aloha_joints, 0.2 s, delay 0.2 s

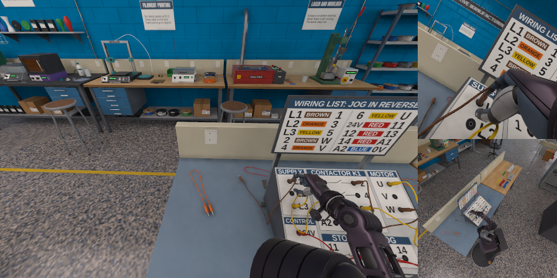R joints -47 11 76 119 75 -37 -12, 161 -545 207, 56 -23 -79, 56 -60 57, 17, tips 12 20 105, 12 62 105, 6 37 63, -8 34 56, -18 33 50. Torso joints 782. Base. Head -43 35. Camera 108 -57 671, 60 -56 -57, -69 -73 0
[-0.815, 0.193, 1.321, 2.082, 1.310, -0.644, -0.211, 0.20, 0.012, 0.020, 0.105, 0.012, 0.062, 0.105, 0.006, 0.037, 0.063, -0.008, 0.034, 0.056, -0.018, 0.033, 0.050, 0.782, 0.000, 0.000, 0.000, -0.755, 0.612]

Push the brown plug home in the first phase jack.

[-0.834, 0.205, 1.340, 2.101, 1.297, -0.677, -0.162, 0.16, 0.012, 0.020, 0.105, 0.013, 0.054, 0.105, 0.006, 0.037, 0.063, -0.008, 0.034, 0.055, -0.018, 0.033, 0.050, 0.781, 0.000, 0.000, 0.001, -0.752, 0.613]
